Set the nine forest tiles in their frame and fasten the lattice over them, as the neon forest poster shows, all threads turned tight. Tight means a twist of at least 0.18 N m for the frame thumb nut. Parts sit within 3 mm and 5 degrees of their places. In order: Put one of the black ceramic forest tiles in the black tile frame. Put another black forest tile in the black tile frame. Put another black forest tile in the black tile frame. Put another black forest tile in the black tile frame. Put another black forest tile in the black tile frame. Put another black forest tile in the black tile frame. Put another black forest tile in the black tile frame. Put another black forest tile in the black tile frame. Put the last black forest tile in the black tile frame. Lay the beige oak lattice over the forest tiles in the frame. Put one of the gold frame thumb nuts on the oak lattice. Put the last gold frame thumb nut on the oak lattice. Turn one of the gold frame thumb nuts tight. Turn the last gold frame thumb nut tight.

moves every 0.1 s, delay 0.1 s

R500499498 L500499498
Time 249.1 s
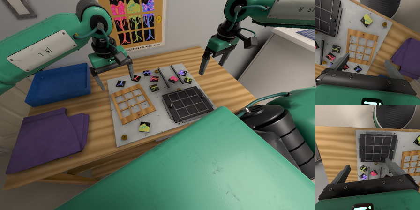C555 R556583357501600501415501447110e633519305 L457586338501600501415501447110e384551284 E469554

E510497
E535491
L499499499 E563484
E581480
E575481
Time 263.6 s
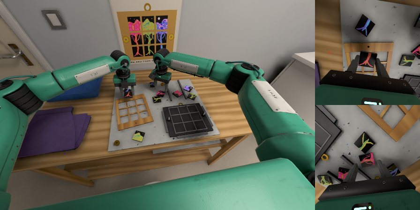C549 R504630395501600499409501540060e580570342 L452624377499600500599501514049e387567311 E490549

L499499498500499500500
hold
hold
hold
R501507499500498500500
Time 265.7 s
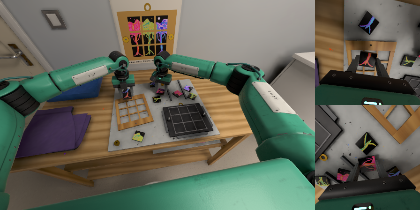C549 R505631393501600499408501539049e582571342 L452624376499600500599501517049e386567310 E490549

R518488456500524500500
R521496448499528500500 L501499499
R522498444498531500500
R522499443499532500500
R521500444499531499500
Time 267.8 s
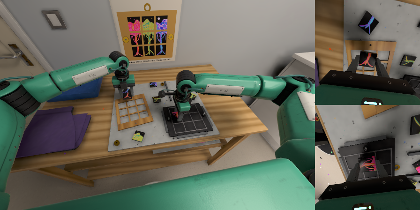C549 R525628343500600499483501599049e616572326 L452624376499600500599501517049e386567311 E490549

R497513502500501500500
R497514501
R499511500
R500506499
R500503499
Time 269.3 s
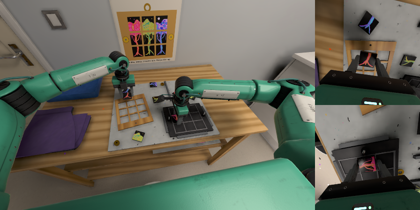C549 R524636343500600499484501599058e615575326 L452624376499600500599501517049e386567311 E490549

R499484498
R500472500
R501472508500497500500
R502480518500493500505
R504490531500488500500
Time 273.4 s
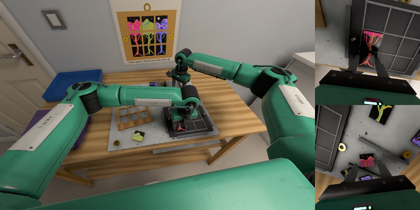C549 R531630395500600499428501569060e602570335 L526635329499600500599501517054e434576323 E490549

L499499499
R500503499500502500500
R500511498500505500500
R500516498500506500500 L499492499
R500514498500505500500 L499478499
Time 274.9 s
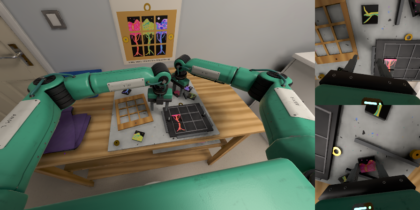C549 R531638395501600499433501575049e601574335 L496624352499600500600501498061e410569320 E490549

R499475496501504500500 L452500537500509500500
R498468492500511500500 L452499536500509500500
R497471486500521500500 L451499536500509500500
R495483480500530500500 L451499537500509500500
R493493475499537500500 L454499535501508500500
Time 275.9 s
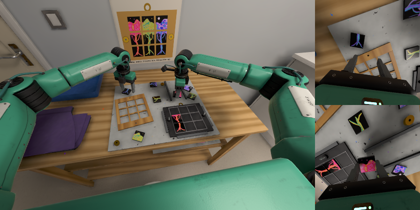C549 R527625378499600499520501598049e608569331 L450624388500600499595500470061e394567315 E490549

R493499472499545499500 L498499500
R492499471500545500500
R493499472500543500500
R494500475499539500500
R495504480499532500500
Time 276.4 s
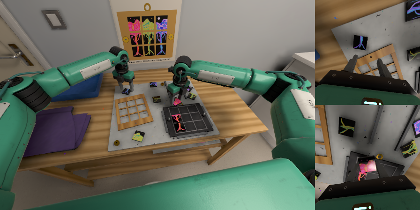C549 R523625363499600500585501552049e611572330 L449624389499600500595500469061e393566315 E490549

R496510485499524499500
R498510490499514499500
R499505495500506500500
hold
hold
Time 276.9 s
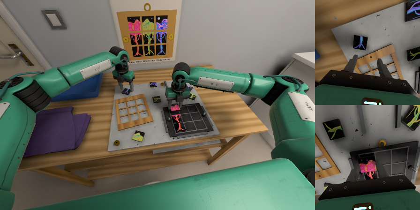C549 R522628357499600500599501517049e611575329 L449624389499600500595501469061e394566315 E490549

hold
R501506499e500500500 L497499504
R502512499 L495500511
R501513500 L493502519
R500511499 L491506523
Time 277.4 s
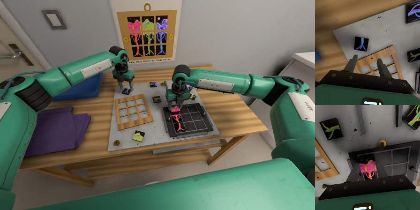C549 R522631357499600500599501517049e612575329 L448624392499600500595501469061e395566316 E490549

R500507499 L492511520
R500503499 L494513513
R498501498 L496509506
R497501496500501500500
R498501497
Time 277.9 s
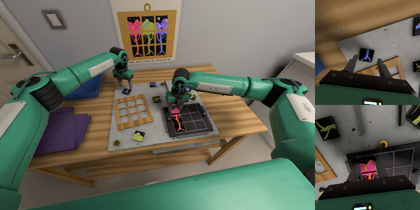C549 R522635357499600500599501517049e611577329 L444630401499600500595501469061e402569318 E490549

R500501499500500500510
R500500500500500500506
hold
hold
R500497499
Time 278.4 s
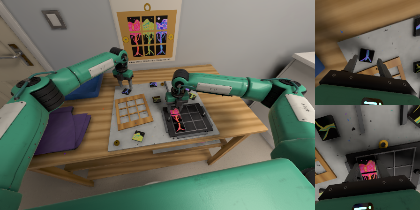C549 R522636357499600500599501516055e611577328 L444630401499600500595501469061e402569318 E490549

R500485499
R499473500
R495472508500500500503
R489479518500500500505
R483489531500501500500
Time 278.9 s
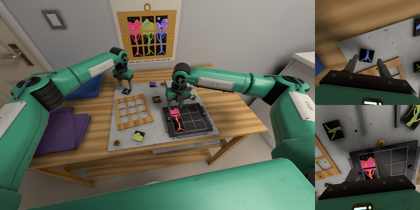C549 R521627358499600500599501516057e610574330 L444630401499600500595501469061e402569318 E490549

R477496541
R474499548501502500500
R472499552501502500500
R471499553501502500500
R471499554
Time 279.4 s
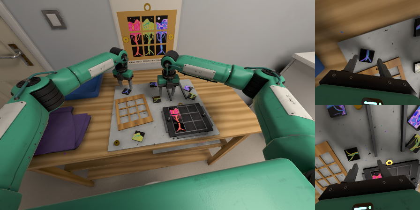C549 R510625380499600499599501513060e593573338 L444630401499600500595501469061e402569318 E490549

R471499554501502500500
R472499553
R473502550502502500500
R476505545
R482510533502501500500
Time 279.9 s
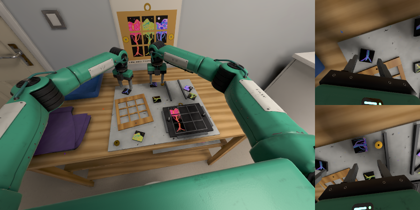C549 R495625408499600498599501510060e564570344 L444630401499600500595501469061e402569318 E490549

R489512522
R496509511
R499503503
hold
hold
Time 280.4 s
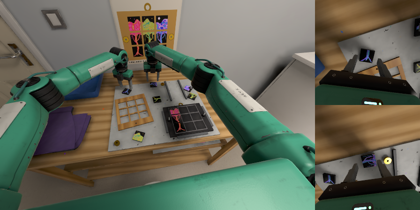C549 R490630419499600499600501509060e546570344 L444630401499600500595501469061e402569318 E490549

hold
hold
R501499498
R502499497
hold
hold
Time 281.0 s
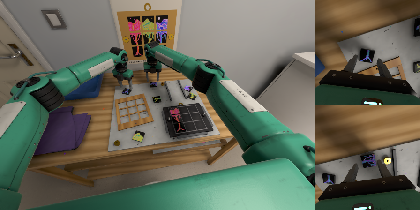C549 R490630419499600500600501509060e546570344 L444630401499600500595501469061e402569318 E490549

hold
R502507497
R503515496500499500500
R504516496
R503511497
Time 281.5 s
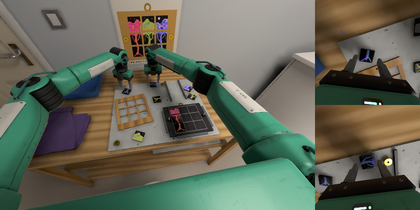C549 R491634418500600500599501510060e547572344 L444630401499600500595501469061e402569318 E490549

R501507498
R500504498 L500500498
R500502498 L499507498
R501500498500499500480 L498514498
L498515498
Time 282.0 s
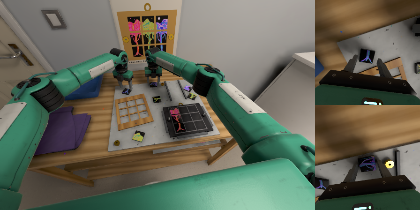C549 R491638418500600500599501511060e548575343 L444632401499600500595501469061e402569318 E490549

L499512498
L500508498
R501498499 L500504498
R501490499 L500501498
R501480497 L500500499500500500479
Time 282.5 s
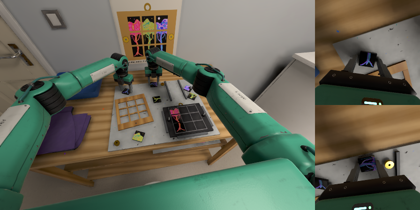C549 R491637418500600500599500511049e547574343 L443637400499600500595501469061e402572317 E490549

R508471489500495500500
R516468480500488500500
R527476468500480501500 L501499498
R535489458500474501500 L501497498
R542497451499469500500 L501490499
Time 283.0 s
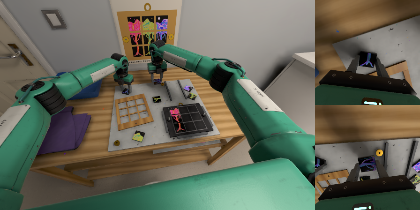C549 R499625409499600501595501532049e564570344 L443637400499600500595501469049e402572317 E490549

R545499447499466500500 L502480498
R546499445499466500500 L509471493501497500500
R545499445499466500500 L518468486500494500500
R545499445499465499500e555498474 L531476478500492500500
R545500446499465499500e553495471 L542488471500489500500
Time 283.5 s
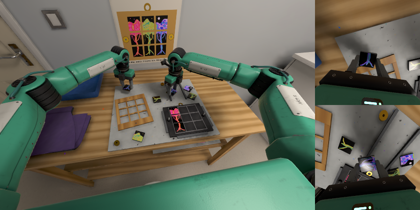C549 R525625379499600500553500585049e606571332 L451625395499600500597501476049e400567317 E490549

R545500446499465500500 L549496467500487501500
R544499447499466500500 L553498464500486500500
R541500450499468500500 L555499463500486500500
R536502455499472500500 L554499463500486500500
R527507466499479500500 L550499466500487500500
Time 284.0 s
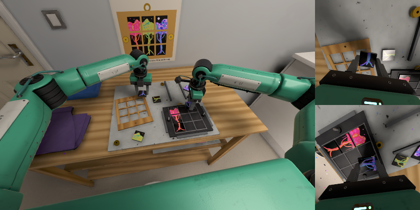C549 R545625355499600500502500600049e627569317 L477624379499600501600501499049e405567319 E490549

R518511477499485500500 L543499470500488500500
R508509488500492499500 L532499477499491499500
R502503495500497499500 L522499484499494499500
L511499492
L503499496500499500500
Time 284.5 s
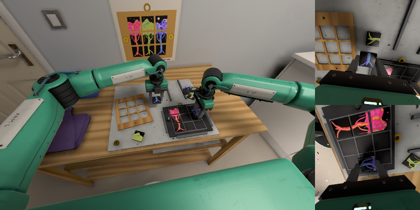C549 R552629347500600499483501599049e636569308 L495624367499600499599501516049e415568322 E490549

hold
L499499499
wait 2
R499499500 L499499499
L498499499
hold
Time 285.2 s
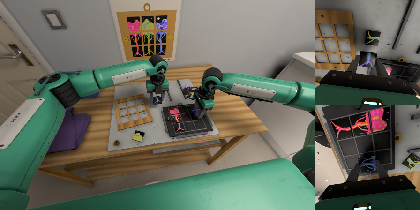C549 R552629347500600499483501599049e636569308 L496624367499600499599501516049e415568322 E490549

hold
hold
R499506500
R498512500
R498513500
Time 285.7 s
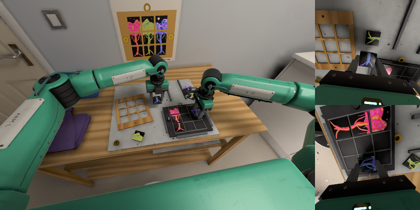C549 R552631348500600499483501599049e635570308 L495624367499600499599501516049e415568322 E490549

R499510499
R499506499
R500503499
R501501498
R502502497
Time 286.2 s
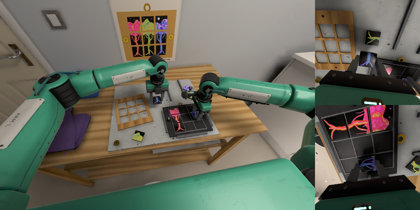C549 R551635348500600499483501599049e635572309 L495624367499600499599501516049e415568322 E490549

hold
R500501499500500500510
R499501499500500500506
hold
hold
hold
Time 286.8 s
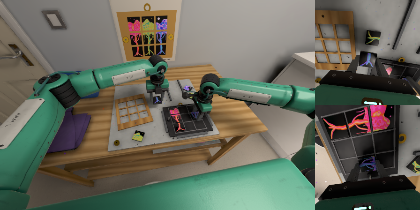C549 R552635348500600499483501599049e635572308 L495624367499600499599501516049e415568322 E490549

hold
hold
hold
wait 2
R500497499
R500485499e500493501
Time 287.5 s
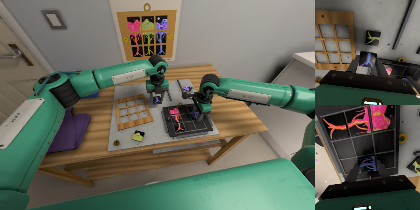C549 R552636347500600499483501599055e635572308 L495624367499600499599501516049e415568322 E490549

R499472501500501500503e500489502
R499472510500504500500e496490506
R499480521500508500500
R498489537500513500500
R498496549500517499500 L501499499
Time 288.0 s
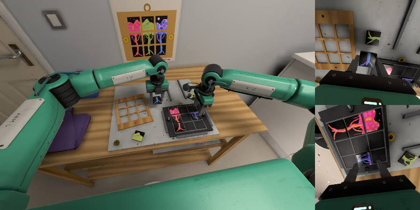C549 R552626352500600499489501599058e634568310 L495624367499600500599501516049e415568322 E490549

R498499558500520499500 L508499494
R498499563501522500503 L516499488
R499499564501523500500e470499527 L528498481501500500500
R499499563501522500500 L538498476
R498501559501521499500 L544498473
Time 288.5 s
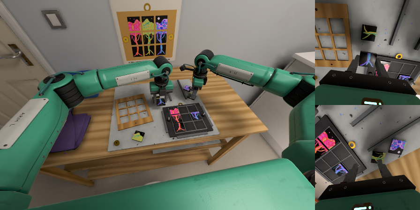C549 R551625383499600498526502597061e622568322 L503624363499600500599501517049e420568323 E490549

R498506552501519499500 L547499471
R499511539501514500500 L548499470
R499513526501510500500 L548498470
R499508513 L548498470
R499502504 L548499470
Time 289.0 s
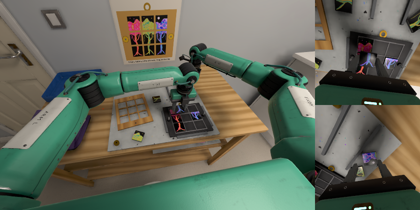C549 R551629408499600498554502584061e605570333 L531624347499600500599501517049e444569323 E490549

L544500472
L539501475
L529506482
L519511488
L509508493
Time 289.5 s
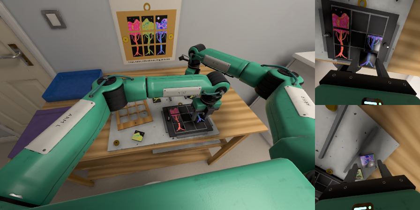C549 R550629408499600499554501584061e605570333 L550625336498600500599502516049e459569321 E490549

hold
hold
hold
L499506500
R500500499 L499513502500499500500
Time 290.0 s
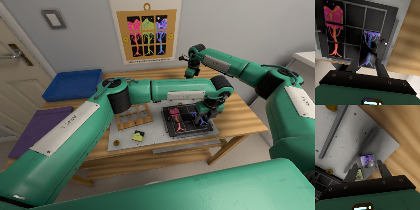C549 R550629408499600499554501584061e605570333 L553628334499600500599501516049e462571320 E490549

R501507498 L499514501
R502515497 L499510500
R502516497 L500506499
R501512498 L500503499
R500507499 L498501497
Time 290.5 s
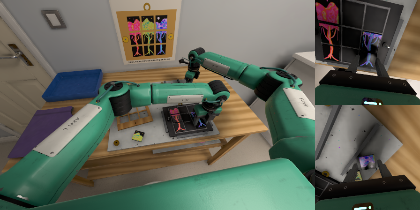C549 R551635408499600499554501584061e606572332 L553634335499600500598501517049e462574319 E490549

R499504499 L496501496
L497501497
R499500499500500500478 L500501499500500500510
L500500499500500500506
hold
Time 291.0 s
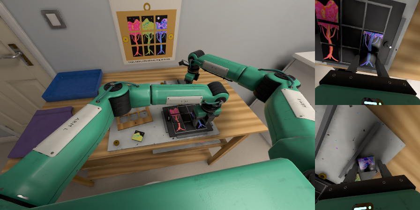C549 R552637408499600499554501584060e605574332 L552635334499600500598501517052e462574319 E490549

hold
hold
hold
R499497498 L499497499
R500490498 L499485499
R500480498501498500500 L497473499500502500503
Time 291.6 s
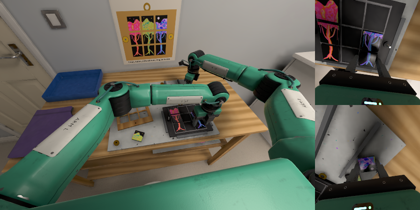C549 R551637408499600499554501584049e605574332 L552634334499600500598501517055e462574319 E490549

R499470493501492500500 L488472497500508500500
R498467487500483500500 L475479494500517500500
R497476479500472500500 L459489491500529500500
R497488472500463500500 L446496489500539500500
R498496468500457500500 L437499487499545500500
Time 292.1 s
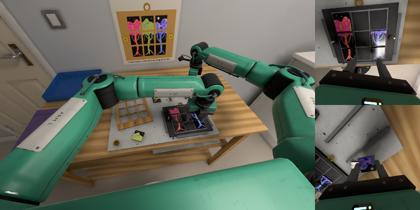C549 R551625402499600500525500597049e610568330 L539624332499600501599501485058e451568322 E490549

R498498466500453500500 L433499486499549500503
R498499464500452500500e516496489 L431500486499551500500
R498499464500452500500 L430500485499551500500
R498499464500452500500 L430500485499551501500
R498499465500452500500 L431500486499550501500
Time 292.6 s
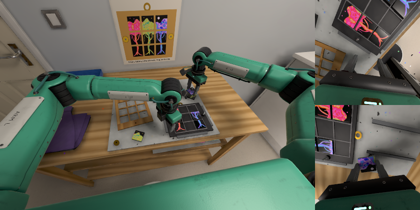C549 R550624384500600500442500581049e620567324 L504624325500600501549501413061e416566322 E490549

R498499465500452500500 L436503486499546500500
R498499465500452500500 L444508487499541500500
R498500468500456500500 L457512490499532501500
R498502472500461500500 L471514494499522501500
R498507478499470500500e504499496 L485509497500511500500
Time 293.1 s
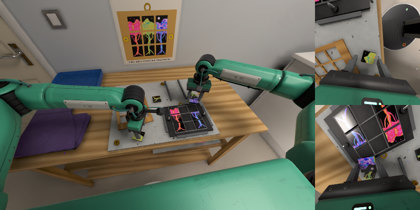C549 R550624367501600501400501510049e628567317 L476628319501600501478501403061e386565311 E490549

R499511485499480500500 L494503498500503500500
R499508492500490500500
hold
hold
R500498499500500500500
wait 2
